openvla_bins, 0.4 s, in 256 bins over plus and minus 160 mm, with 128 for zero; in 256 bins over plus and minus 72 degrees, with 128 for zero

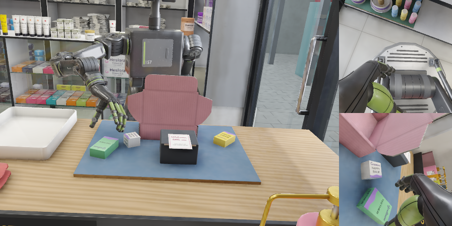R -211 45 981, -15 98 -10, 96 12 -26, 94, tips 15 -7 124, 21 101 125, 4 101 125, -12 102 122, -28 101 104. L -20 205 1775, -76 51 41, -42 -86 28, 96, tips 15 12 123, 21 -106 124, 4 -106 125, -13 -107 122, -28 -105 102. Base. Camera 1357, 6 -93 -35

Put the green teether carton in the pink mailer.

128 136 127 128 128 128 248 128 128 128 128 128 128 128 128 128 128 128 128 128 128 128 128 128 128 128 128 128 255 128 128 128 128 128 128 128 128 128 128 128 128 128 128 128 128 128 128
